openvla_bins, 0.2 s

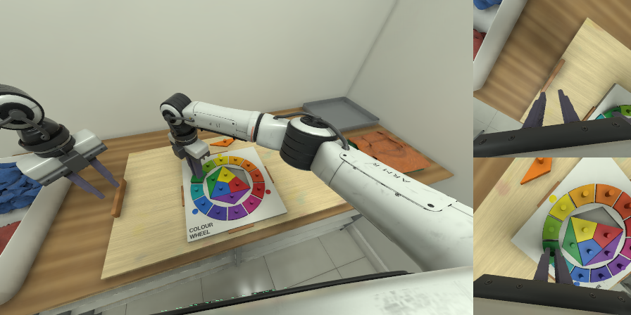R -142 57 574, 0 67 74, 78 46 -42, 12. L -373 89 453, 0 67 75, 53 -63 56, 32. Base. Camera 521, 0 -67 -74

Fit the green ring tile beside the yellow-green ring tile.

128 129 129 128 128 128 0 128 128 128 128 128 128 64 128 128 128
